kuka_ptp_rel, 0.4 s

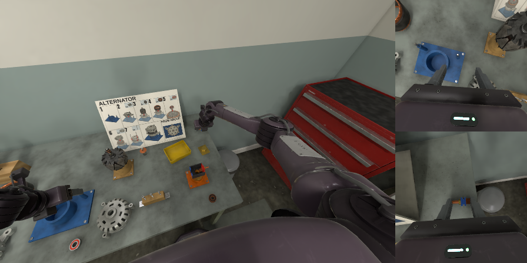R joints 66 27 -78 50 -49 -24 -77, 707 -221 18, 44 -3 -90, -6 -100 0, 43. L joints 61 97 -72 131 -61 -22 -51, 409 392 145, 42 8 -90, 17 -99 0, 70. Torso joints 767. Base. Camera 131 -6 658, 64 -21 -74, -30 -95 1

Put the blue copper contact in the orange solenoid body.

R: PTP_REL {A1 1.07, A2 1.70, A3 0.91, A4 3.48, A5 -2.62, A6 -1.18, A7 1.79}
R: GRIP(33.2)
L: PTP_REL {A1 0.00, A2 0.10, A3 -0.01, A4 0.09, A5 0.04, A6 0.00, A7 0.00}
